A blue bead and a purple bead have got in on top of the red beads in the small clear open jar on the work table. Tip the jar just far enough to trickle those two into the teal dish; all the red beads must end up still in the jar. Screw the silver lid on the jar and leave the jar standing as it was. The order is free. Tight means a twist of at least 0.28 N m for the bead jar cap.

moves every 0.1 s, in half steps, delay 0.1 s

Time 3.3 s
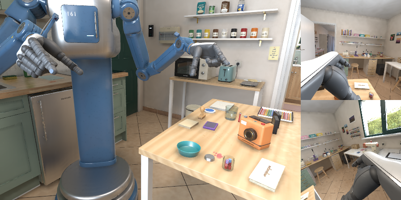C516 R430521398577561480488483402097t521484675i522643678m509562606r486557594l470555585e292541472 L567525469496566425416538538097t521516675i522357678m509438606r486443594l470445585e490549609

R497452501e501454498 L497452501e502458496
R499454502e500456500 L497454503e499458497
R498458504e499456502 L497458503e496458498
R497468503e497458507 L497466503e494458499
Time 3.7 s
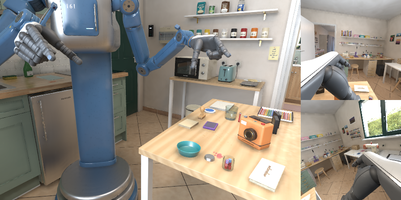C516 R430512398577561480488483402097t521484675i522643678m509562606r486557594l470555585e292532472 L567516469496566425416538538097t521516675i522357678m509438606r486443594l470445585e489540608

R497480503e498472505 L497480501e494472499
hold
hold
hold
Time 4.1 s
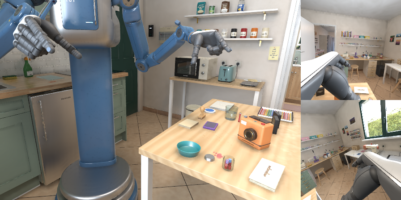C516 R430509398577561480488483402097t521484675i522643678m509562606r486557594l470555585e292528473 L567513469496566425416538538097t521516675i522357678m509438606r486443594l470445585e488536609

R497496501
hold
Rt500502500i499500500 L497498501501502498500t500498500i499500500
Rt500505501i500497500 L499508488504508495500t500495501i500503500
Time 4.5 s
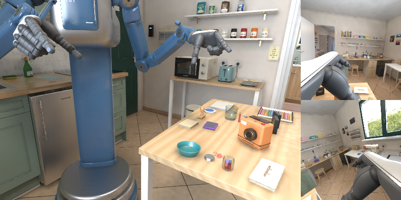C516 R430509398577561480488483402097t521484675i522643678m509562606r486557594l470555585e292528473 L567513469496566425416538538097t521516675i522357678m509438606r486443594l470445585e489536609

Rt500507501i500494500 L501522474508516493500t500493501i500506500
Rt500509501i500491500 L504534458509524489500t500491501i500509500
Rt500510501i500491500 L504538451510528487500t500490501i500509500
Rt500510500i500490500 L504542447513530486500t500490500i500510500
